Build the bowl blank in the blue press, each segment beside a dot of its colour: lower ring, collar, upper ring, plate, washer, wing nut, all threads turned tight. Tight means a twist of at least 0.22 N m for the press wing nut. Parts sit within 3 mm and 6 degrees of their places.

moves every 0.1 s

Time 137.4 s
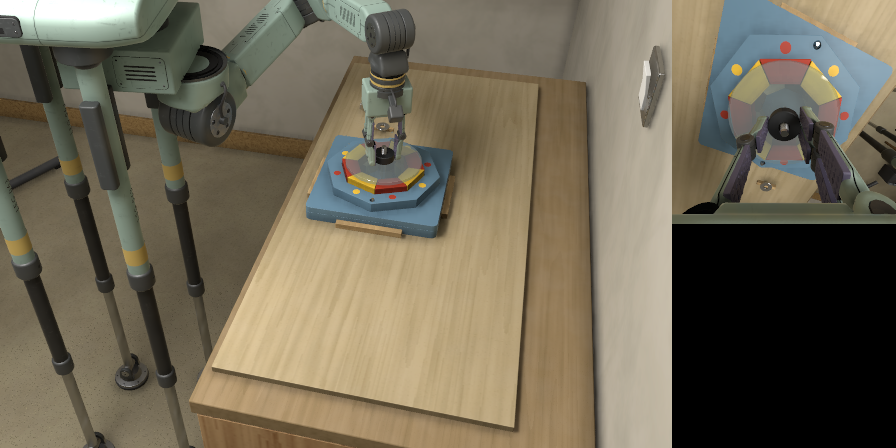C540 R516702544500600500401500484039e477659623

R500503500
hold
hold
R500500500500500500510
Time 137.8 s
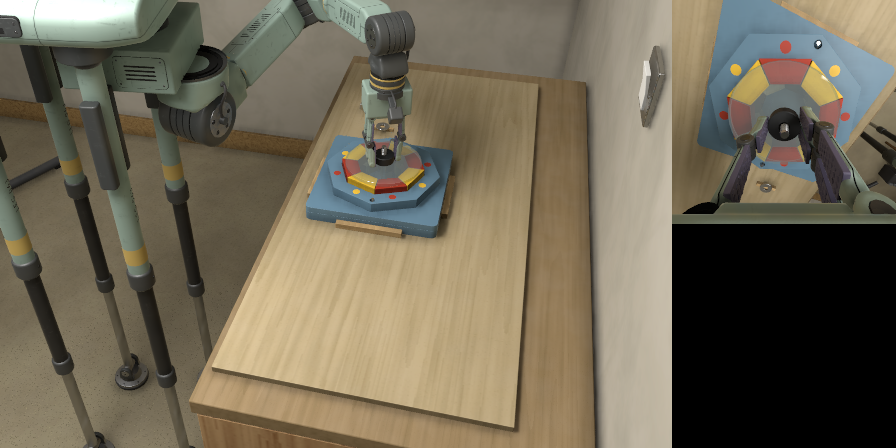C540 R516702544500600500401500484039e477659623

hold
hold
hold
hold
hold
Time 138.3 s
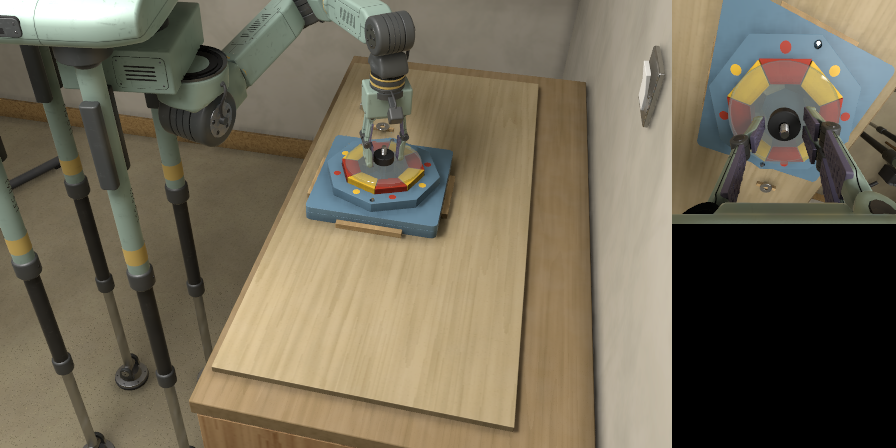C540 R516702544500600500401500484049e477659623

R500492501500499500500
R500483505500497500500
R501480518500490500500
R501482534500481500497
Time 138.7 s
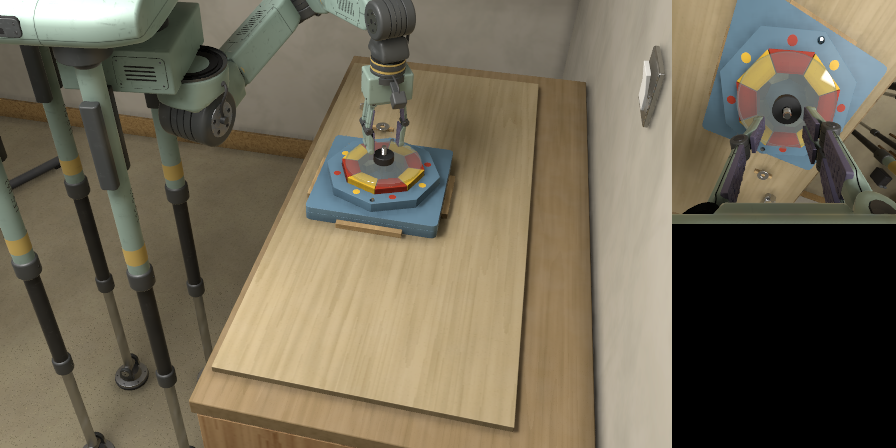C540 R517696547500600500403500478049e474656624

R502493548500473500500
R503503558500468500500
R503512562500466500500
R503517559500467500500e453495514
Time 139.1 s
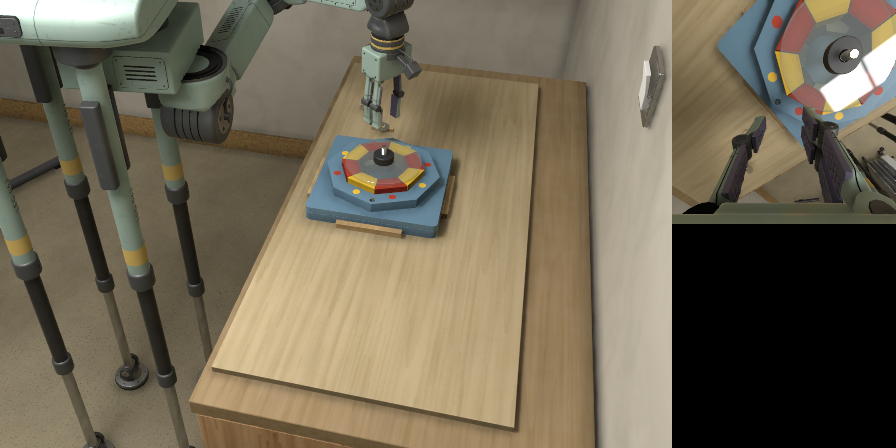C540 R518698573500600500426500433046e456658633

R503523558500467500500e456494510
R502525553501470500500
R502527544501476500500
R502525531501483500500
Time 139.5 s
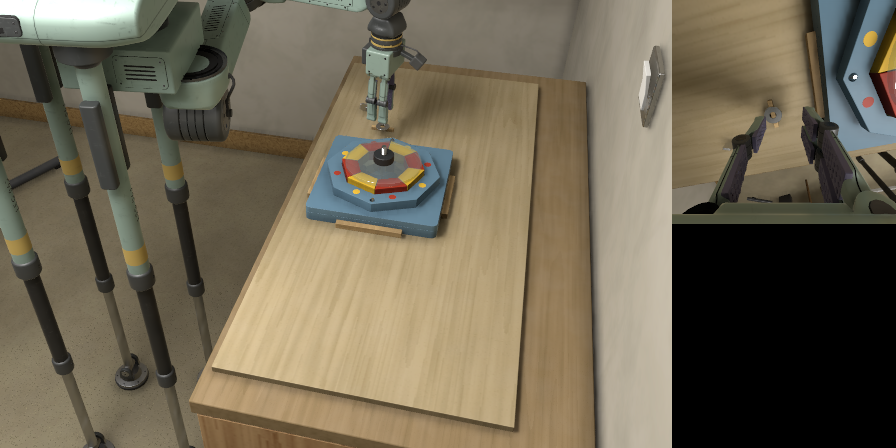C540 R519708594500600500458500409046e441658637

R501519517500490500500
R500512507500496500500
R500507502
R501504500
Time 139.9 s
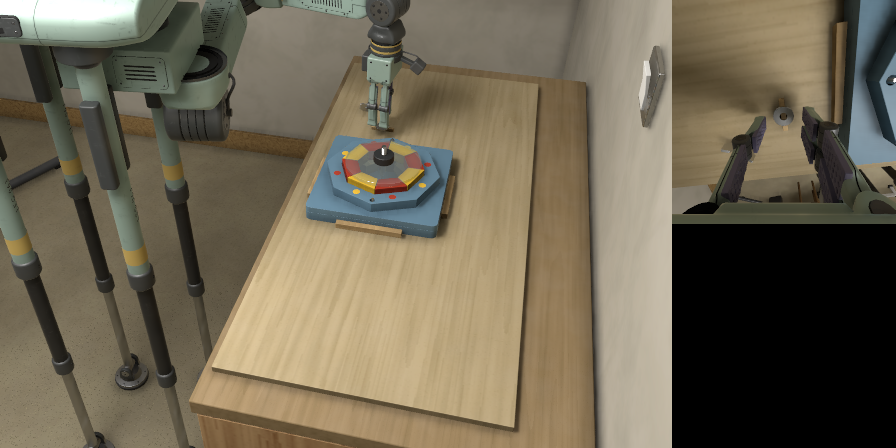C540 R519713597500600500463500407046e439661638

hold
R500501499
hold
hold
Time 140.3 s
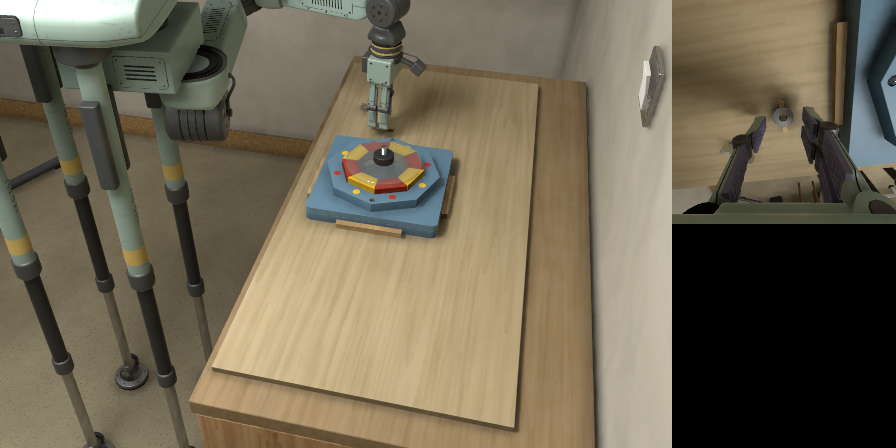C540 R519714597500600500463500407046e439661638

R500504500
R500507501500499500500
R500509501
R500509500
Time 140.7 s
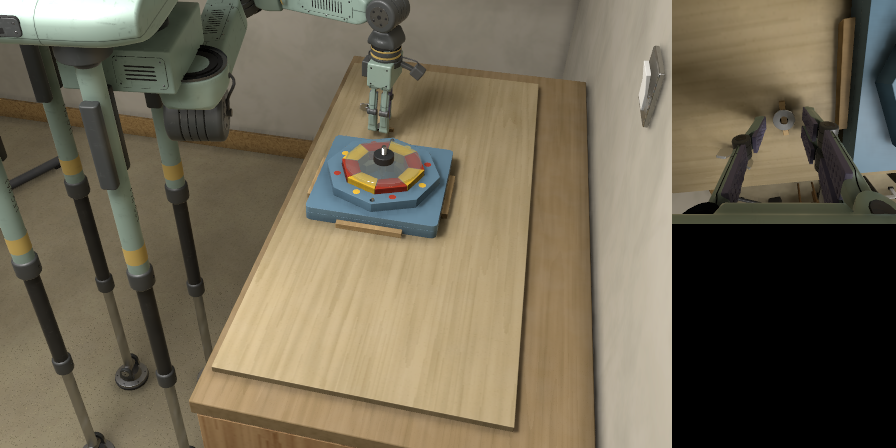C540 R519716597500600500464500407046e439662638

R500507499
R500504500
hold
hold
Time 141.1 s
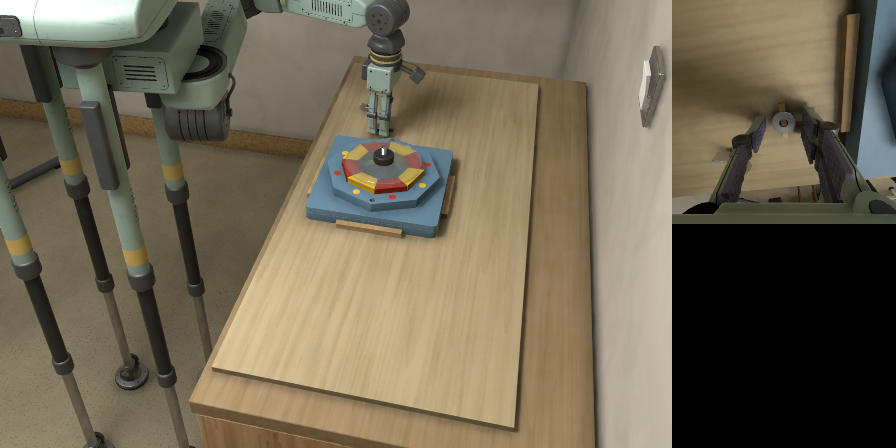C540 R519718597500600500464500407046e439663639

R501500500501500499477
hold
R500500500500500500500
hold
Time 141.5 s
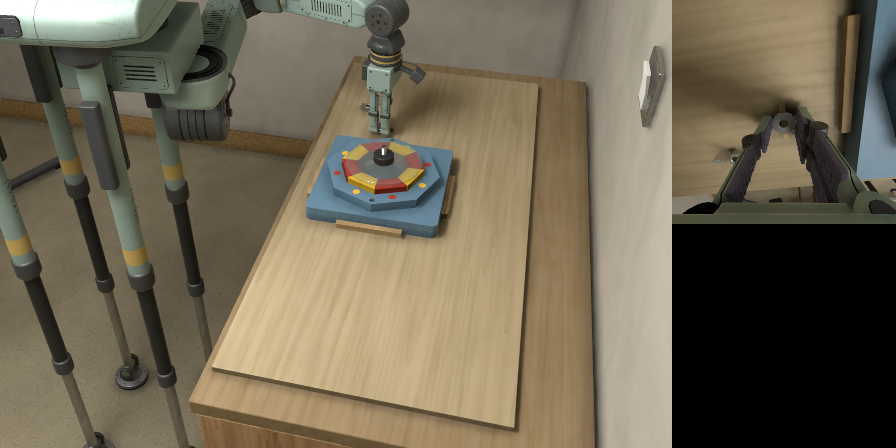C540 R519718597500600501464501407030e439663639

hold
hold
hold
R500500500500500500493
R500500500500500500504
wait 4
R500490496
R499479490
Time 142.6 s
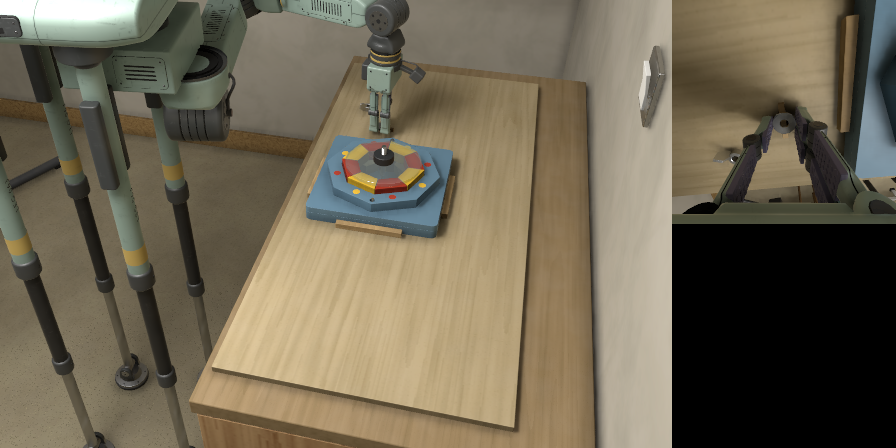C540 R519717597500600500464500407028e439662638

R498469473
R498465455
R497465444
R497469440
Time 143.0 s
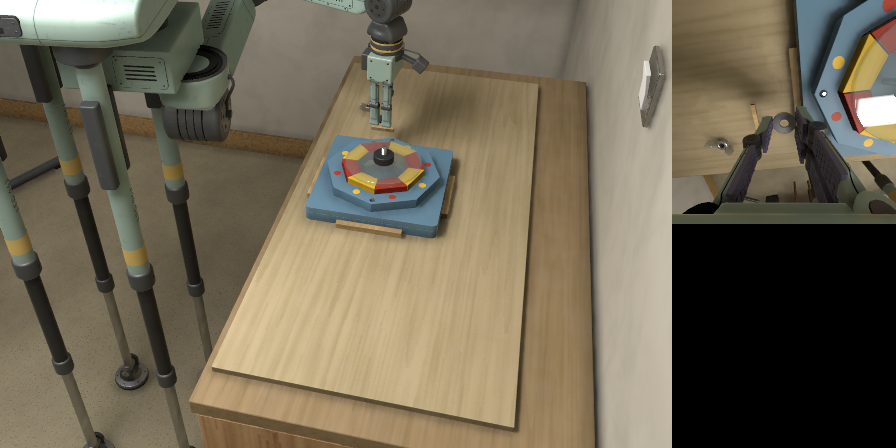C540 R518705583501600501464501407028e446652634

R496473436e540485482
R497476436e545491480
R497482441e541490478
R497486448e540497478
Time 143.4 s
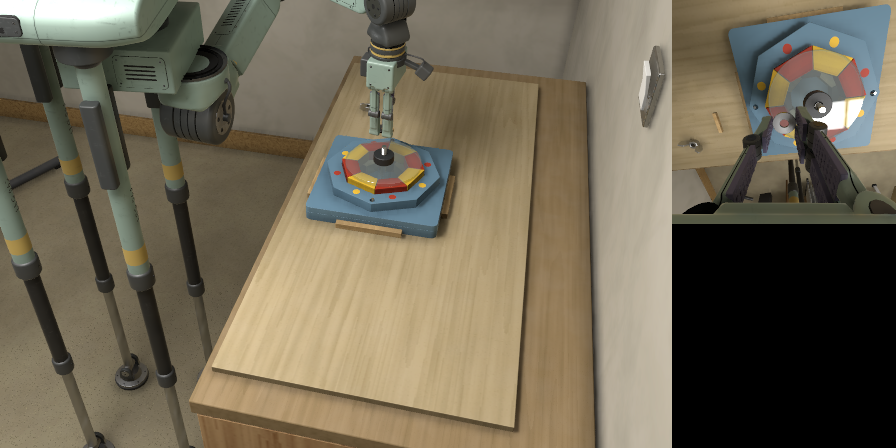C540 R517693554500600501464501407028e464646625

R498494466e529504486
R499501482
R500505494
R500505499
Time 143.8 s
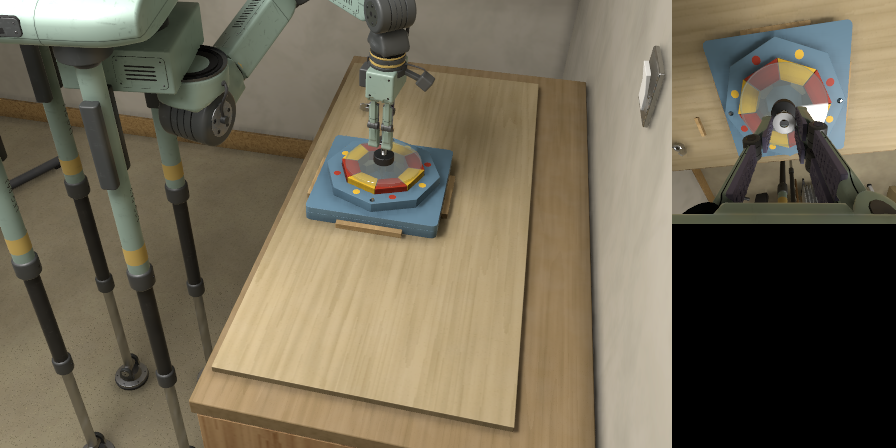C540 R516692544500600500464501407028e472646621

hold
hold
hold
R500500500
R501502500
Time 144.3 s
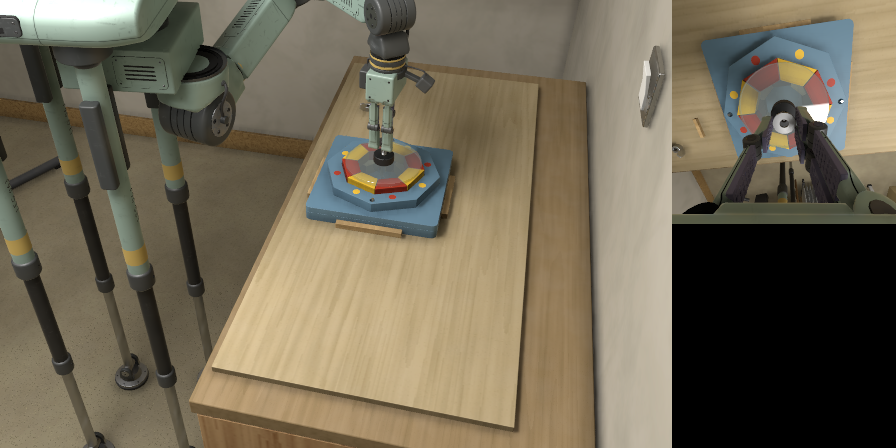C540 R516693544500600500464500407028e472647621

R501504500501500501500
R500505500
R500505500
R500506500
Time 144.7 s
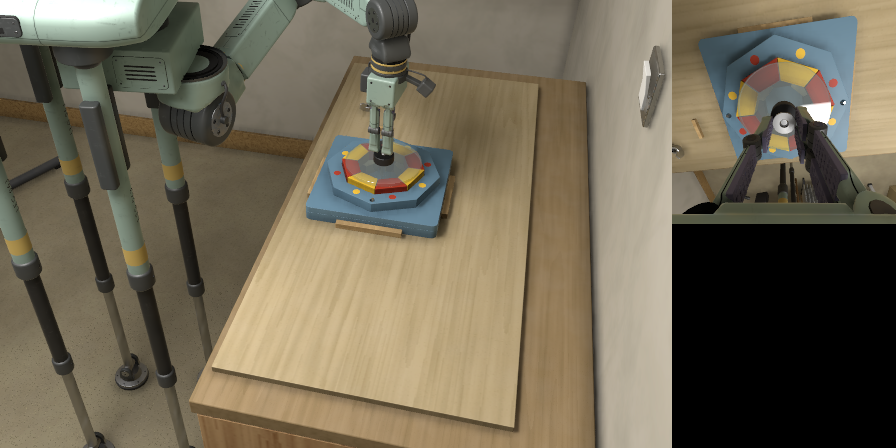C540 R516694544499600501464501407028e472647621

R500506500
R500506500
R500505500
R500505500
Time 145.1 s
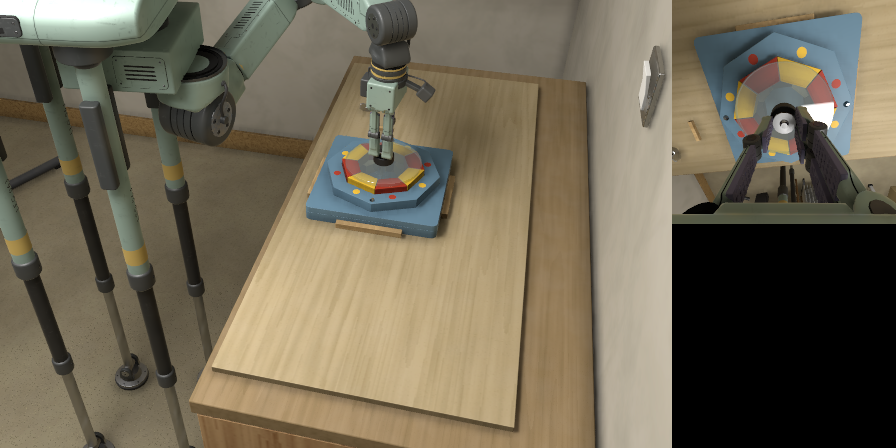C540 R516697544499600501464501407028e473648621

R500504500
R500503500
R500502500
hold
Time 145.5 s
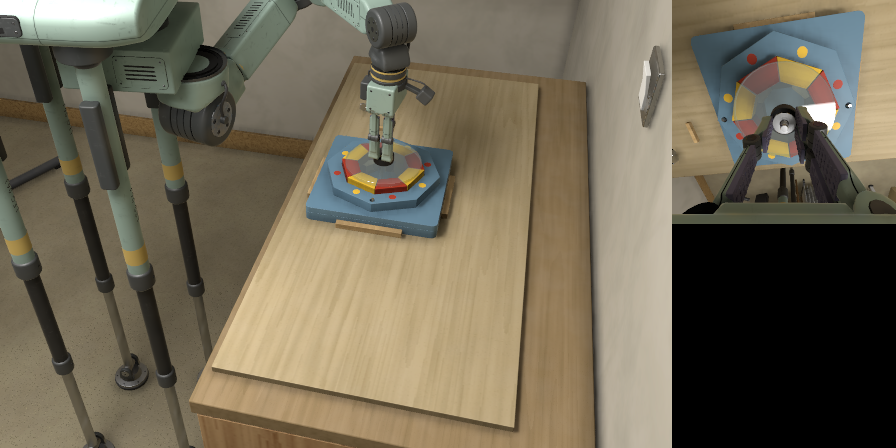C540 R516698544499600501464501407028e473649621

hold
hold
R500500500500500500510
R500500500500500500509
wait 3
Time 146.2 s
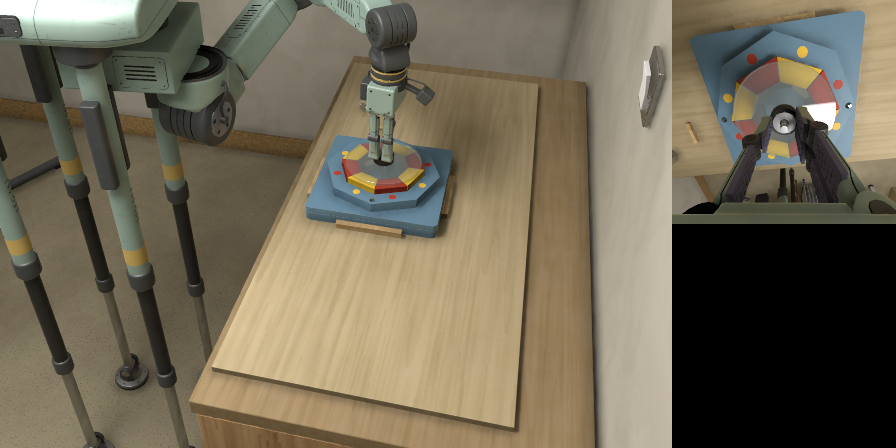C540 R516698544499600501464501407032e473649621

hold
hold
hold
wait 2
R500492500
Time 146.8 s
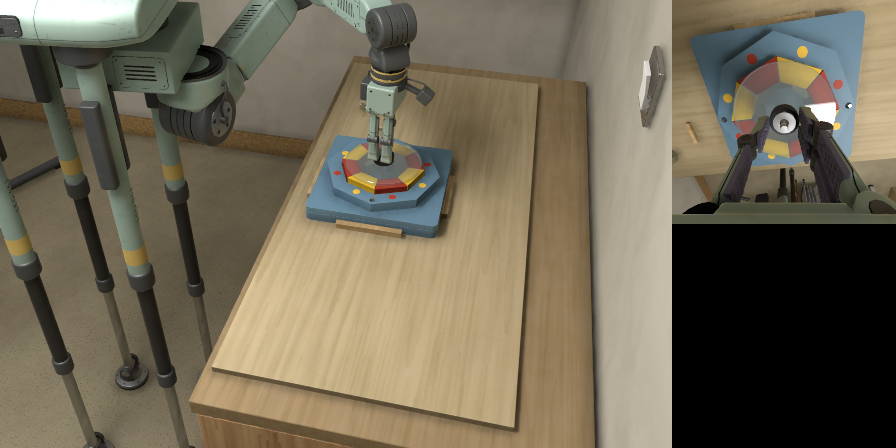C540 R516698544499600501464501407037e473649621

R500484502
R499482509500496500500
R499486520500491500500
R498493536500485500500
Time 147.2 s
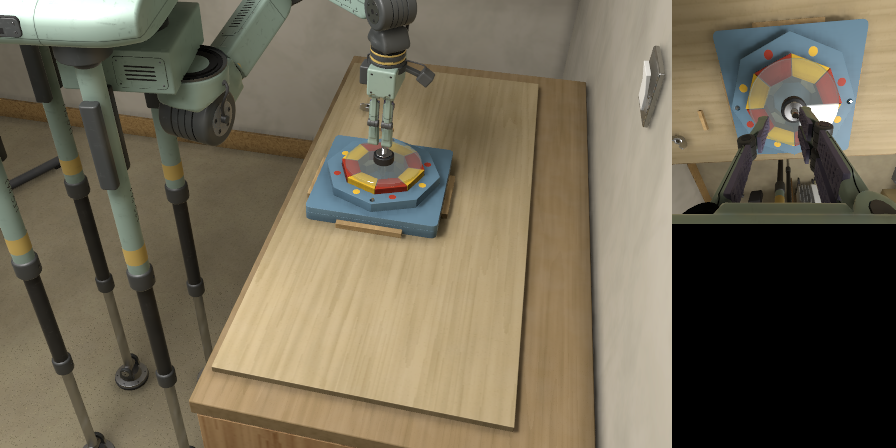C540 R516692550499600501472501404037e469647623

R497500550500479500500
R496506558500476500500
R496510561500474500500
R496513561500474500500
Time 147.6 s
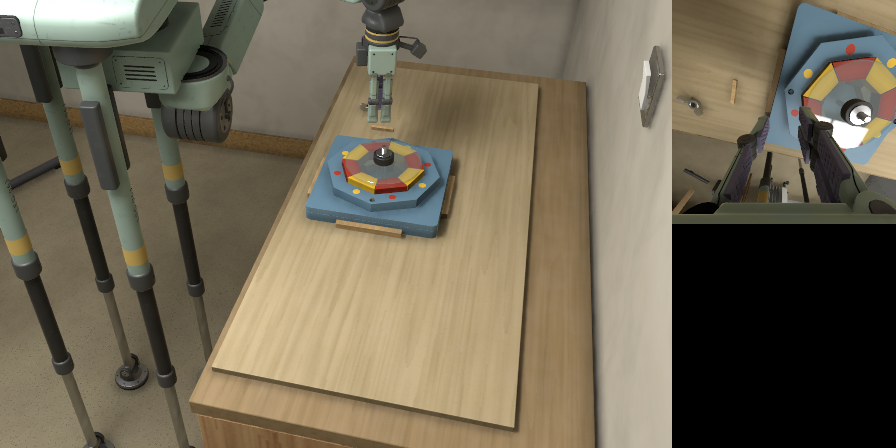C540 R515694571499600500503500400037e450650632

R496514559501475500500
R496516558501475500500
R497518560501475500500
R497519559500475500500
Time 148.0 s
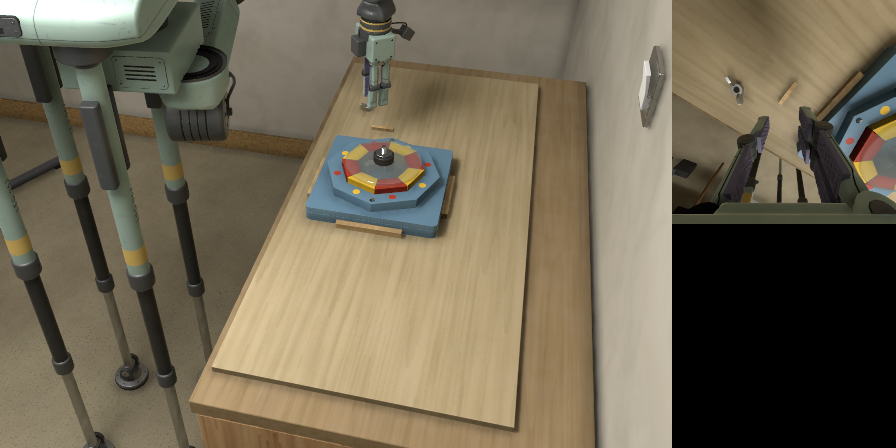C540 R513701596499600500539500408037e434654636

R497519555500477500500e474513505
R497518546501481499500e481513504
R498516536501485499500e487508502
R499512521501491500500e493504501
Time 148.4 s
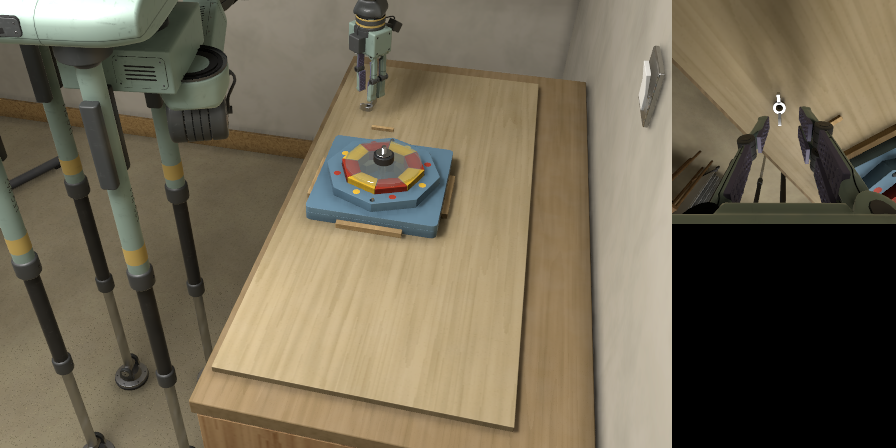C540 R511708616500600499564499423037e424659638

R500508510501495500500
R500506503
R500504500
hold
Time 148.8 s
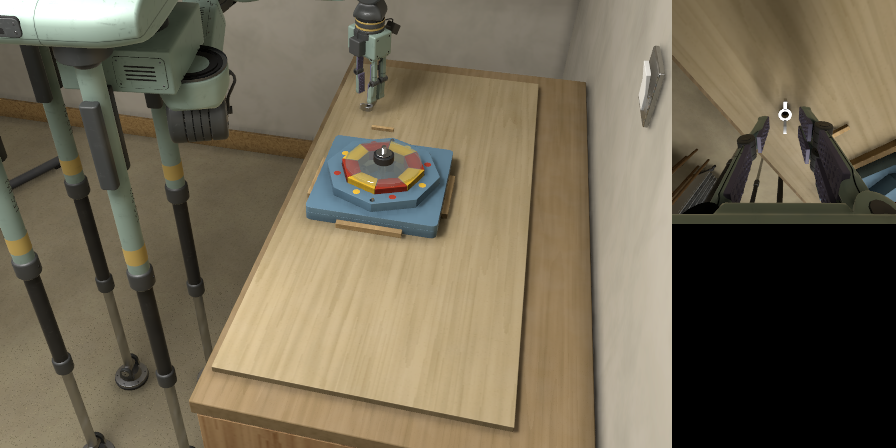C540 R511711619500600500567500426037e424660638

hold
hold
R501507500
R501514499500501500500
R501518499
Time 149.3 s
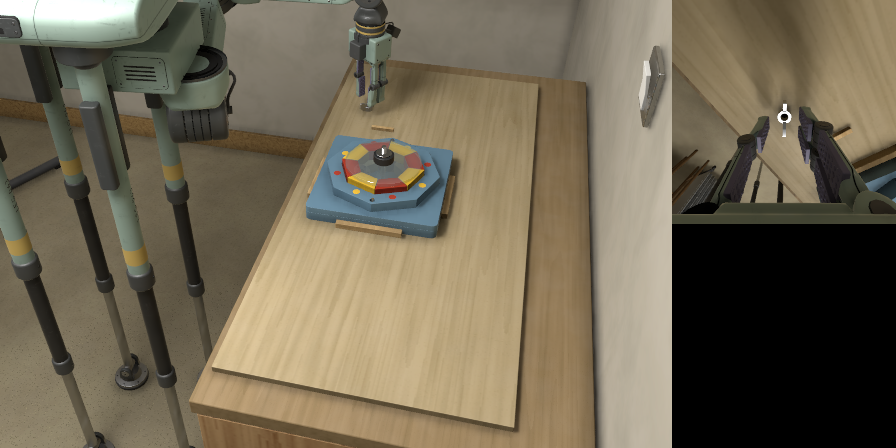C540 R511714619500600500567500426037e424662639

R500517499500500500463
R500513500500500500500
R500507500
hold
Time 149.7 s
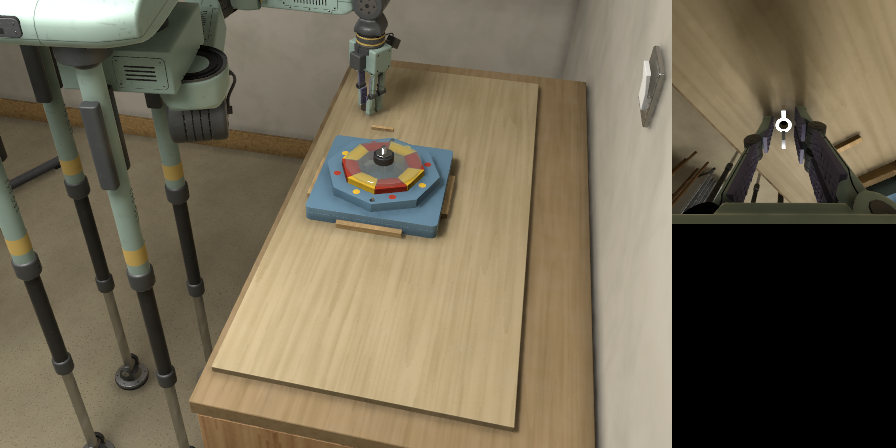C540 R512720619500600500567500425022e424664639

R500501500
hold
hold
R500494497
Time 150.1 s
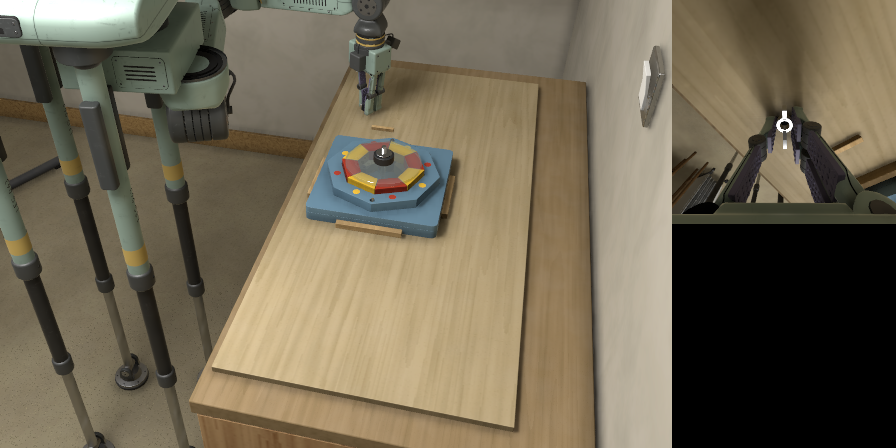C540 R512720619500600500567500425019e424664639

R501487490500501500500
R502479474500503500500
R502475458500505500500
R503474447500507500500
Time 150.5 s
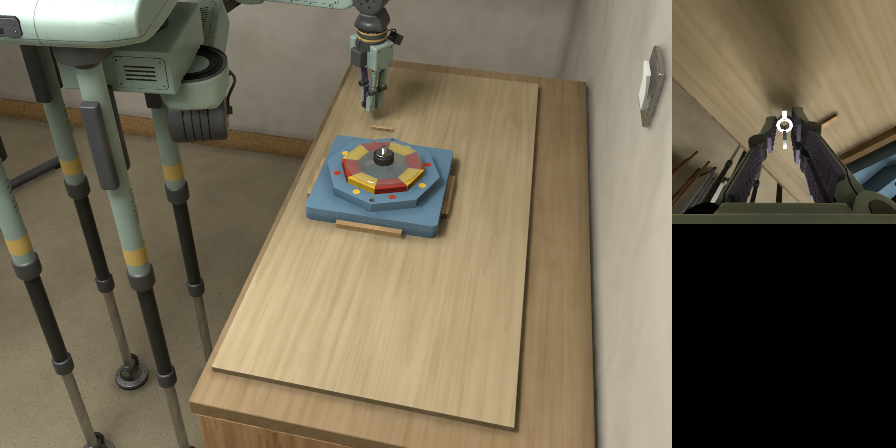C540 R512712608500600500564500423019e427659638

R503475443500507501500
R503476440499507501500
R503477440499507500500
R504478440499507500500e537483487
